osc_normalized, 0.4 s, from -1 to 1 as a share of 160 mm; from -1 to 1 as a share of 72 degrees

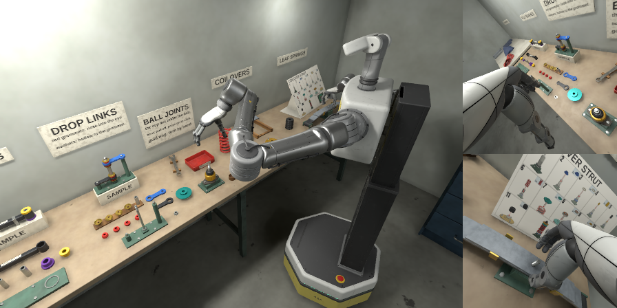R 288 -746 95, -1 -2 -100, 93 -38 0, 57, tips 13 14 134, 26 87 135, 7 87 135, -11 43 71. L 588 341 369, 0 1 -100, -67 -74 0, 104, tips 9 10 133, 25 -112 135, 6 -113 135, -11 -113 131. Base. Camera 27 1125 987, 41 -69 -60, -88 -48 -5

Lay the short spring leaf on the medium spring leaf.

[0.294, 0.305, 0.189, -0.001, 0.000, -0.004, -0.38, -0.010, -0.043, -0.001, 0.000, 0.047, 0.000, 0.000, 0.048, 0.001, 0.000, 0.000, 0.000, -0.002, 0.001, 0.001, 0.000, 0.000, 0.000, -1.00, 0.000, 0.000, 0.000, 0.000, 0.000, 0.000, 0.000, 0.000, 0.000, 0.000, 0.000, 0.000, 0.000, 0.000, 0.000]
